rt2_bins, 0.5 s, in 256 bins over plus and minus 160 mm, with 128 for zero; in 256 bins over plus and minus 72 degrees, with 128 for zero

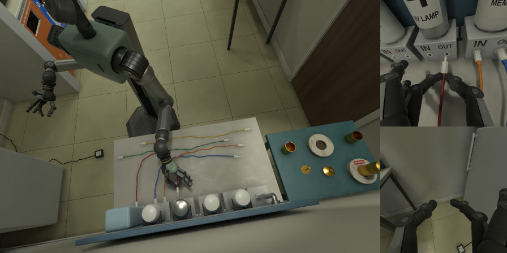R 439 -317 123, 88 32 -35, 34 -94 -1, 26, tips 0 -23 145, 23 102 129, 0 21 147, -23 103 129. L 463 620 64, 52 58 -62, 57 -78 -25, 2, tips 0 12 146, 23 -77 145, 0 -8 147, -23 -77 146. Base. Camera 513 786 1138, -34 -21 -92, -43 90 -5

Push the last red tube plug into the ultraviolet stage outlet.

0 128 128 128 128 128 128 201 128 128 128 128 128 128 128 128 128 128 128 128 133 132 121 126 130 129 255 128 128 128 128 128 128 128 128 128 128 128 128 128 128 128
